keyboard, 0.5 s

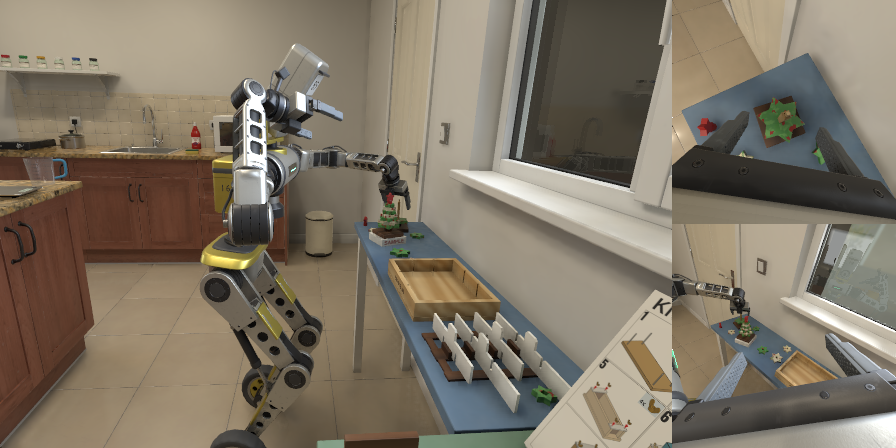R -34 41 1020, 75 29 59, 66 -42 -63, 110. L 271 381 1622, 30 86 42, 81 0 -58, 93. Base. Camera 1276, 1 28 96, 100 -3 0

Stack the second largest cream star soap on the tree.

L> d5 r76 s61 e12
